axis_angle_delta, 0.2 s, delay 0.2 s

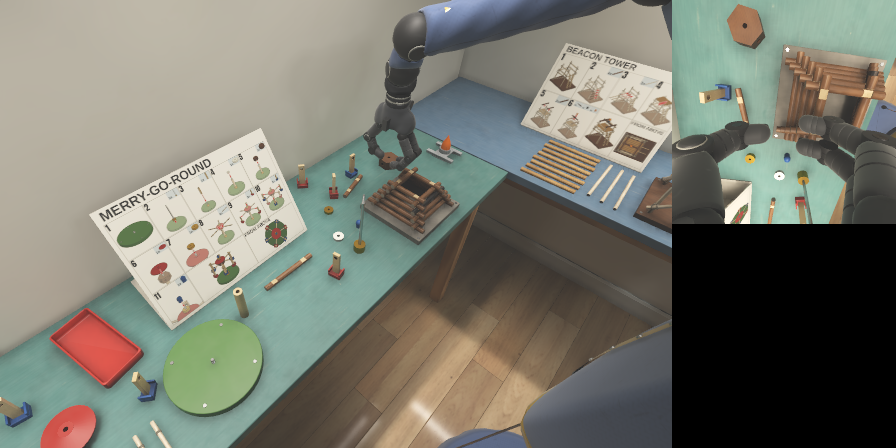R 832 84 138, 1 1 -100, -86 -50 -1, 31, tips 0 -28 159, 15 26 161, -15 26 160. Base. Camera 81 534 783, 64 -25 -72, -35 -94 1

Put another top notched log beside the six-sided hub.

position: -4.0 -3.8 -2.4; rotation: -0.04 0.15 -0.99 4.7; gripper: 3.1; thumb: 0.0 0.0 0.0; index: 0.0 0.0 0.0; middle: 0.0 0.0 0.0
base: 0.0 0.0 0.0
